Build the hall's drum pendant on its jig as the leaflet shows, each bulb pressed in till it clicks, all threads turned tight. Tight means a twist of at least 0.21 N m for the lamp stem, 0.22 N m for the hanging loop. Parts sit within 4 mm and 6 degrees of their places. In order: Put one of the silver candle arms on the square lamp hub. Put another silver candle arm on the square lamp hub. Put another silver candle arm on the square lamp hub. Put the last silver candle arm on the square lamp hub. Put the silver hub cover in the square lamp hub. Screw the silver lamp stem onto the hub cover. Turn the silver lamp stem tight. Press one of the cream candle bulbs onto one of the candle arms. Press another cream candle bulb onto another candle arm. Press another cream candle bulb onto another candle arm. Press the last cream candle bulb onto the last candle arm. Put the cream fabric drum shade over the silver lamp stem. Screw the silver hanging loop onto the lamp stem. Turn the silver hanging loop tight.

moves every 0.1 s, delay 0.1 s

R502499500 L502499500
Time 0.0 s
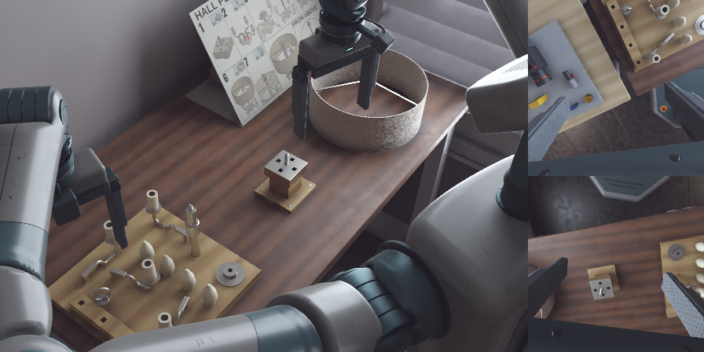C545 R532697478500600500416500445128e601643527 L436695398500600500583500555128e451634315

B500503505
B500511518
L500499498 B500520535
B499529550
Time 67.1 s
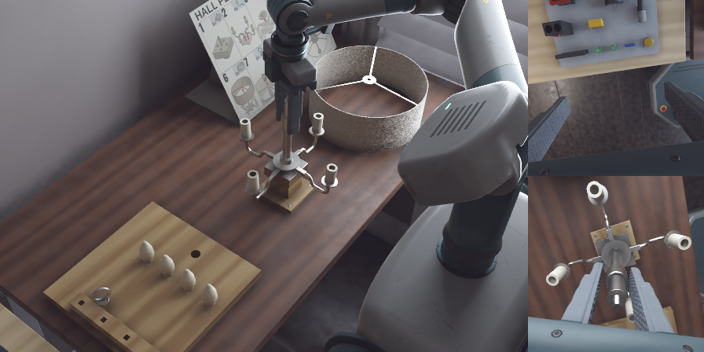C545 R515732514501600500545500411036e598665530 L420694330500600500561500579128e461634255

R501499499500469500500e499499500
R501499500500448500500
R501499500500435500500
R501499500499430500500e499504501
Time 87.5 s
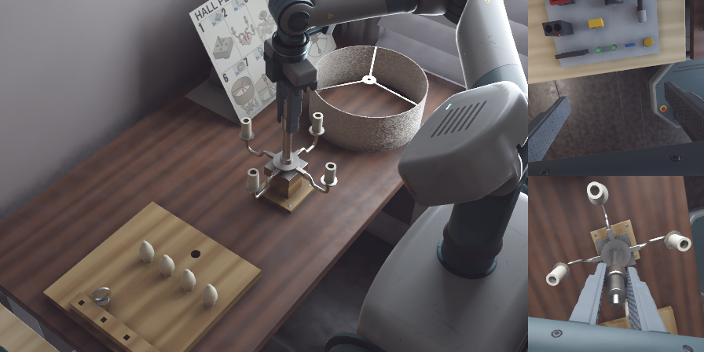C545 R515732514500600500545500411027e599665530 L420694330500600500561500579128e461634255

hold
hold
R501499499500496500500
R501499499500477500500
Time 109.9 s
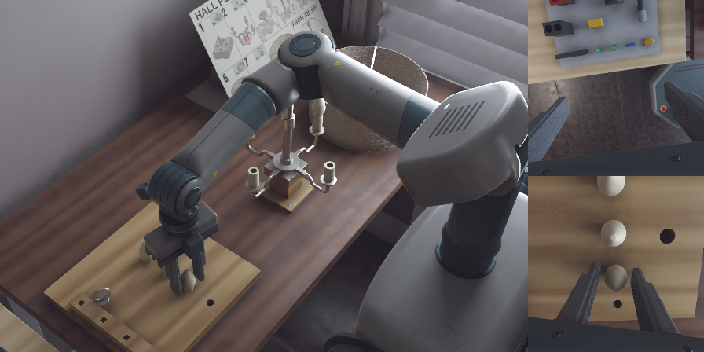C545 R466773445500600500576500565042e524688505 L420694329500600500561500579128e461634255

R502499500500500500460
R502499500500500500460
R501499500500500500490
R501499500500500500490
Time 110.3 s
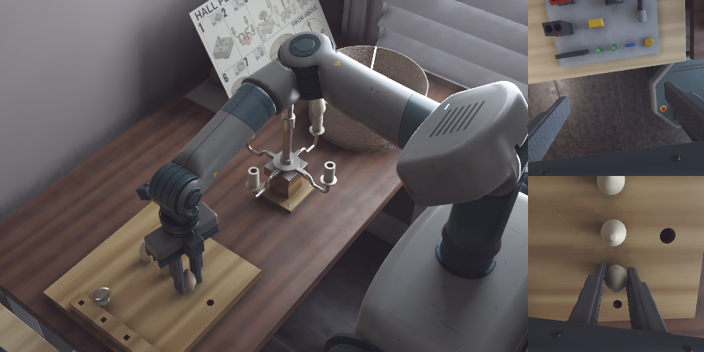C545 R466773445500600500576500565028e524688505 L420695330500600500561500579128e461634255

R501499500500500500490
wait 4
R501488500e499489500
R502476501e501482502
R507460505
R515449511
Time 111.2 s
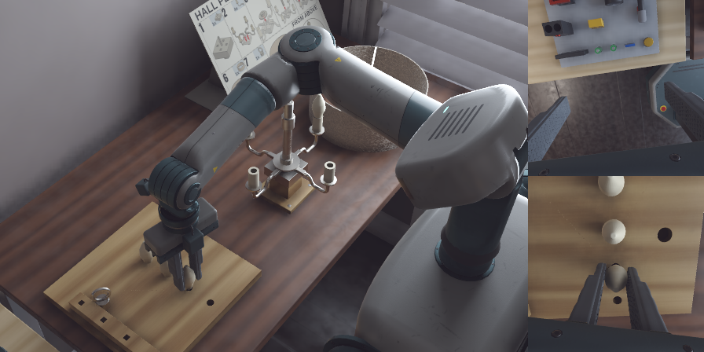C545 R467767446500600500576500565028e525683506 L420694330500600500561500579128e462634255

R528449520
R538455528
R546463534
R549468536
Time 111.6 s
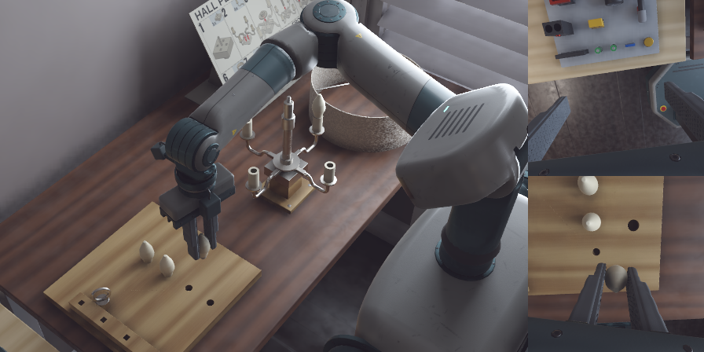C545 R478751454499600500576501565028e537673515 L420694330500600500561500579128e462634255

R551471537
R551472537e557484526
R551471538e560483523
R551471538e564484521
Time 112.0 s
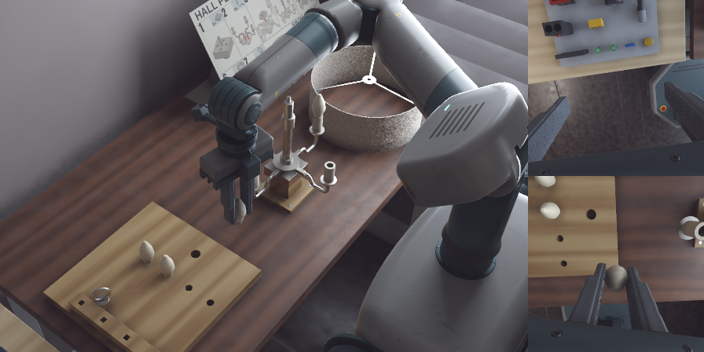C545 R495741466499600500576500565028e558667524 L420694330500600500561500579128e461634255

R551471538
R551472537
R551471537
R551471538
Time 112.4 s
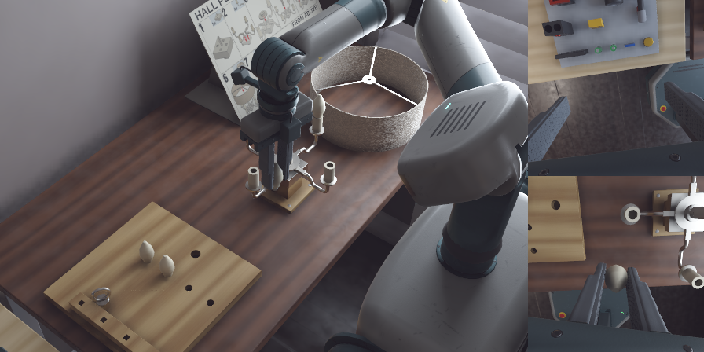C545 R512731479499600500576500565028e581664529 L420694330500600500561500579128e461634255

R552472538
R551476537e567499500
R547492534
R540510529
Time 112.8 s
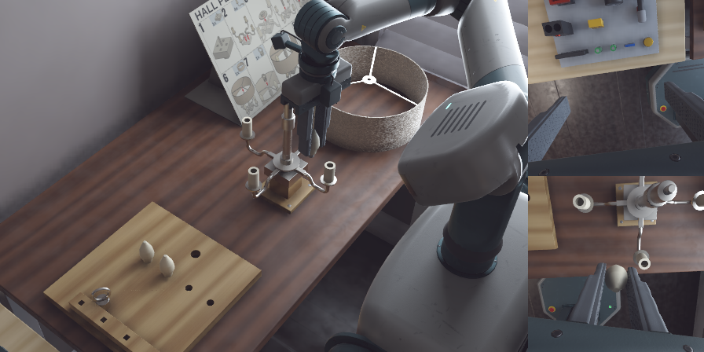C545 R529723492499600500576501565028e605664529 L420694330500600500561500579128e461634255

R526523520
R513526510
R505519503
hold
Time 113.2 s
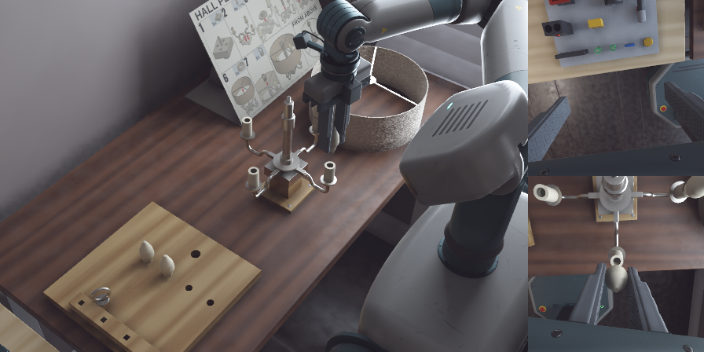C545 R536731497500600500576500565028e614669529 L420694330500600500561500579128e461634255

hold
hold
hold
hold
R501507500
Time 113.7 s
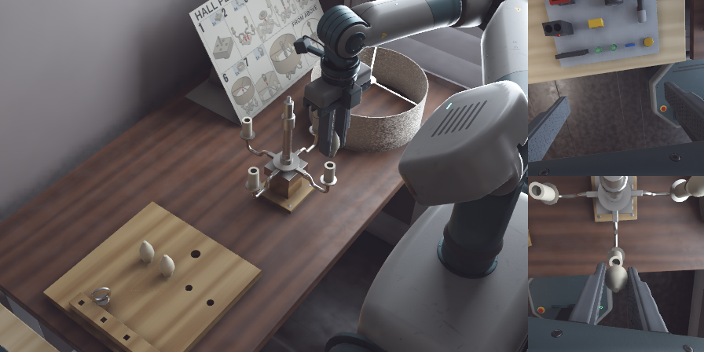C545 R536732497500600500576500565028e614670529 L420694330500600500561500579128e461634255

R501515500
R501519500
R501517500
R501515499
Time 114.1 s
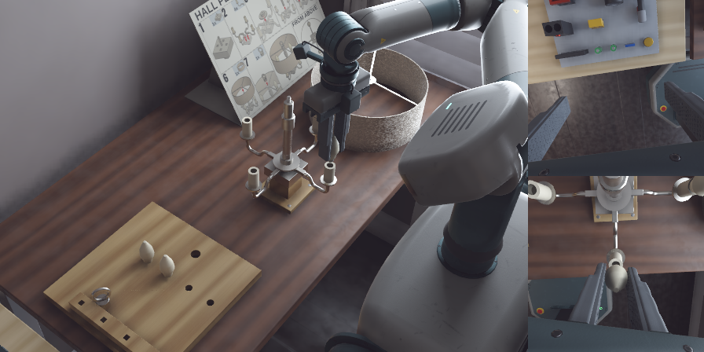C545 R536737497500600500576500565028e614672529 L420694330500600500561500579128e461634255

R501515499
R501515499
R501514499
R501511500
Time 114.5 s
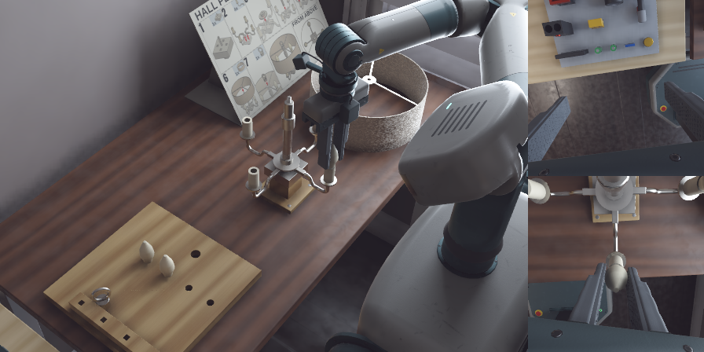C545 R536741496500600500576500565028e614674530 L420694329500600500561500579128e461634255

hold
R500505501
R500501501
R500496501
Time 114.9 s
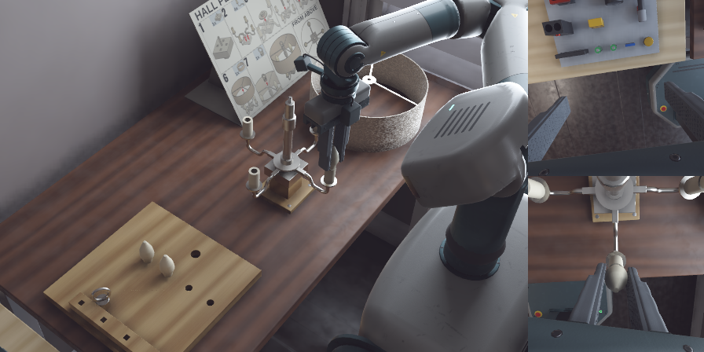C545 R536741496500600500576500565028e614674530 L420695329500600500561500579128e461634256

R500493501
R500493500
hold
hold
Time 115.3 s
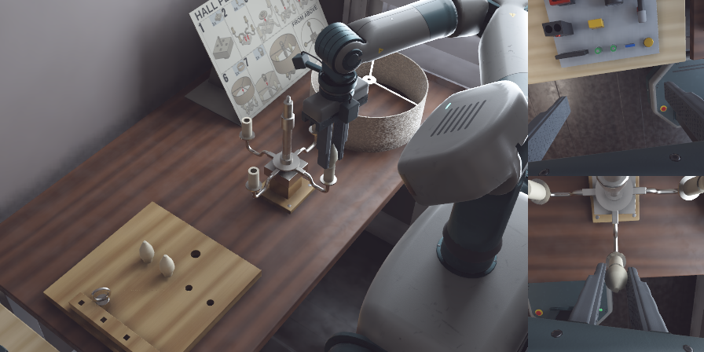C545 R536740497501600500576500565028e614674530 L420694330500600500561500579128e461634255

hold
R502498499
R502500499500500500514
hold
hold
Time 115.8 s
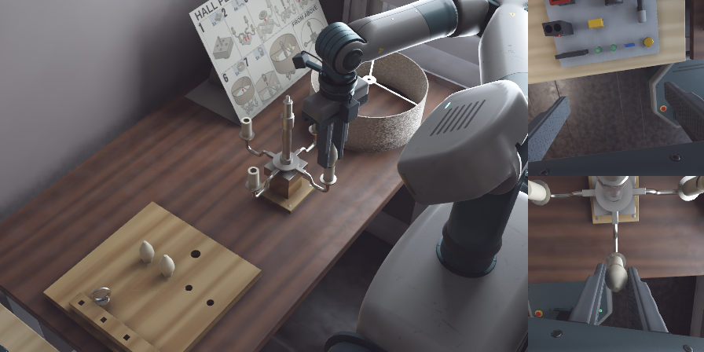C545 R536740497500600500576500565042e614674530 L420694330500600500561500579128e461634255

hold
R500499500
R501490499e501493500
R501479499e500487499
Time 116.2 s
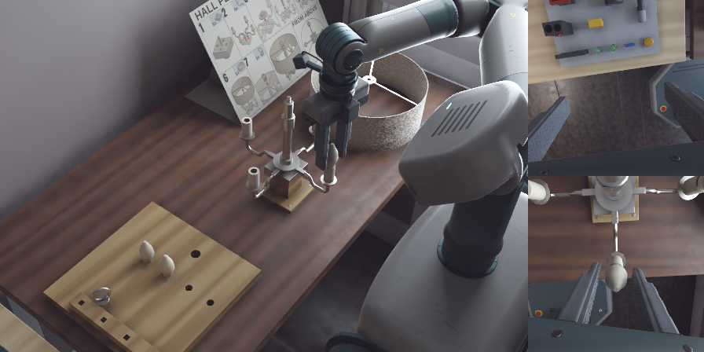C545 R536740497501600500576500565042e614673529 L420694330500600500561500579128e461634255

R499462498
R494452496
R480456489
R465470481
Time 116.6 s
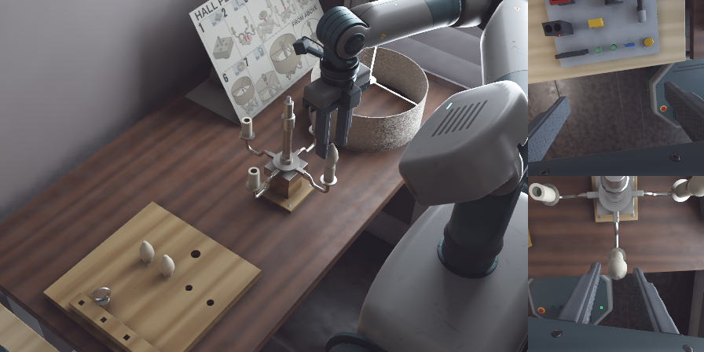C545 R535728496500600500576500565042e611667529 L420694330500600500561500579128e461634255

R453489474
R448504471e433488499
R446513470
R447515470500500501500
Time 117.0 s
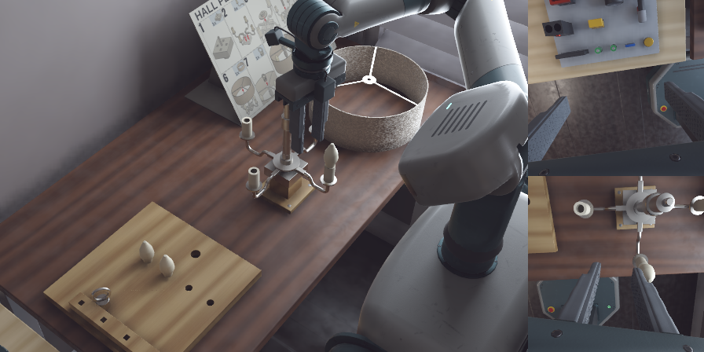C545 R519724488501600500576499565042e589662529 L420695330500600500561500579128e461634255

R447515470
R447516470
R446516470e437503484
R446517470e439503481
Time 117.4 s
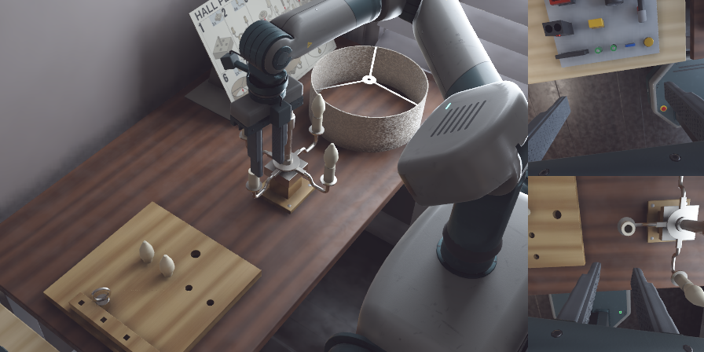C545 R500730478501600500576499565042e566662526 L420694330500600500561500579128e461634255

R446516471
R446516471
R446516471
R446517471
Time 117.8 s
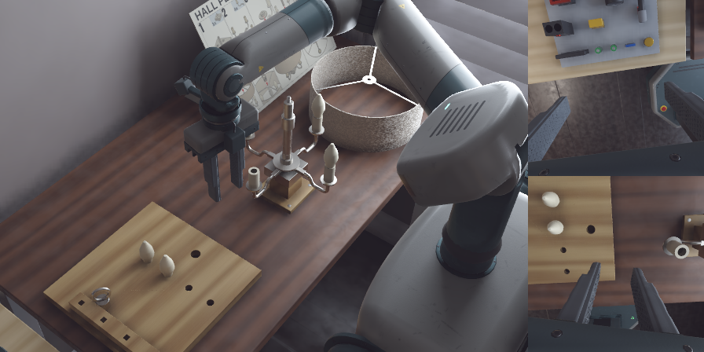C545 R480735468501600500576499565042e545664518 L420695329500600500561500579128e461634255

R447519472
R451523473
R460531478
R471539484
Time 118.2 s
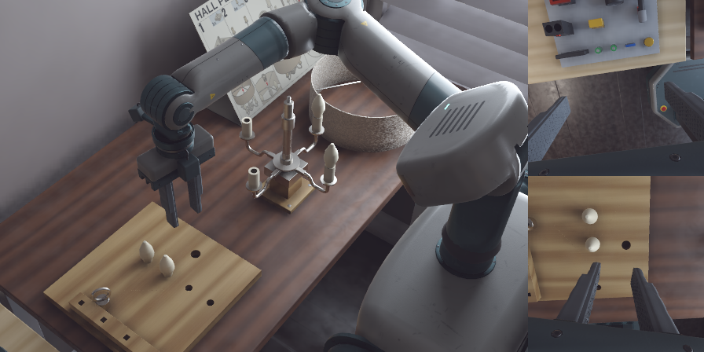C545 R462743458501600500576499565042e528670507 L420695329500600500561500579128e461634255

R483538491
R493531497
R499519500
hold
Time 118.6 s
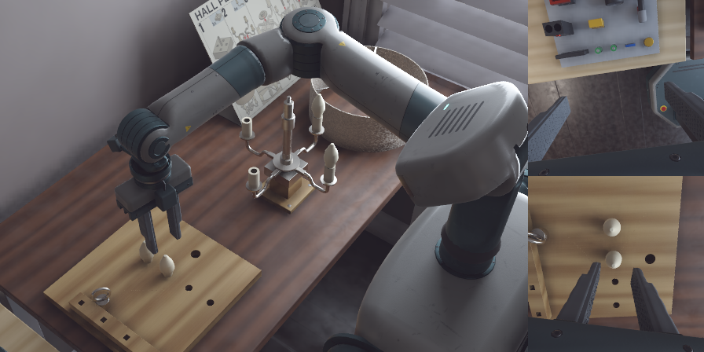C545 R456755455501600500576499565042e524677505 L420695330500600500561500579128e461634255

hold
hold
hold
hold
R501510499
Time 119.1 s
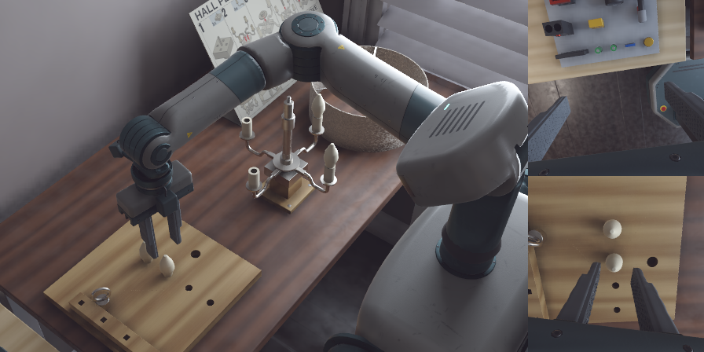C545 R456756455500600500576500565042e524677505 L420695329500600500561500579128e461634255

R500521497
R501534497
R501538498e494521495
R501535499
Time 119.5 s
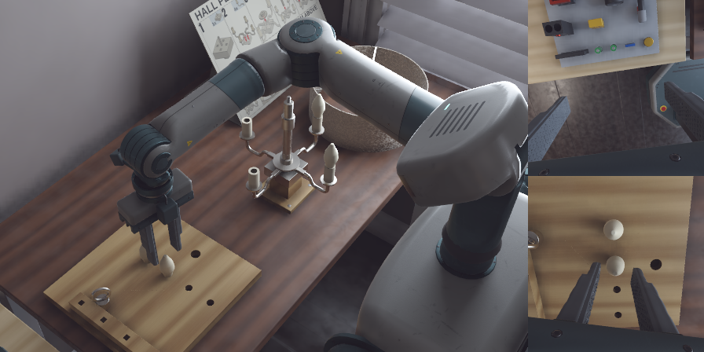C545 R455764454500600500576500565042e523683504 L420695329500600500561500579128e461634255

R501526500
R501515500
hold
hold
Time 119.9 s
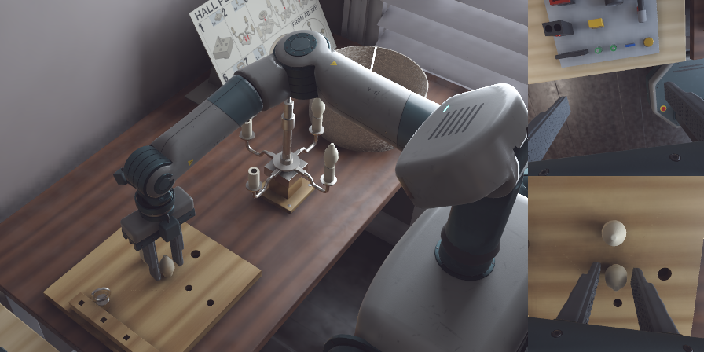C545 R455773454500600500576500565042e522687503 L420694330500600500561500579128e462634255

R502499500500500500460
R502499500500500500460
R502499500500500500471
hold
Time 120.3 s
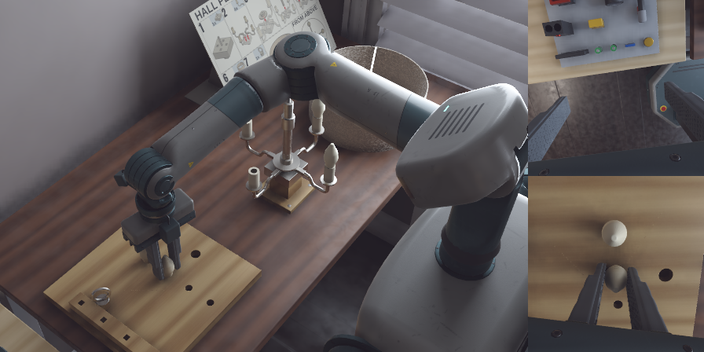C545 R455773454500600500576500565028e522687503 L420694330500600500561500579128e462634255

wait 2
R501488501
R501476502
R504459508
R509450516
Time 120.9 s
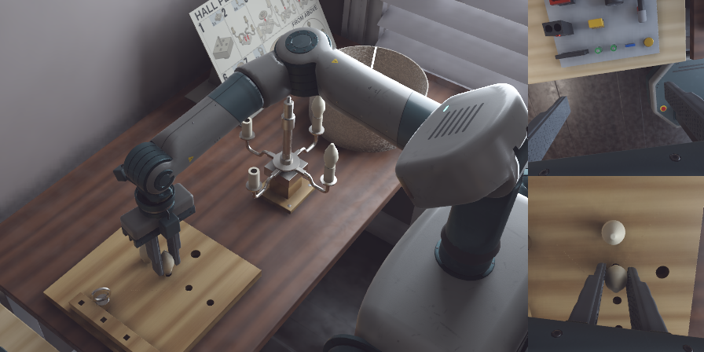C545 R456767455500600500576500565028e523683504 L420695330500600500561500579128e462634255

R516449529
R521455541
R525463550
R527468554
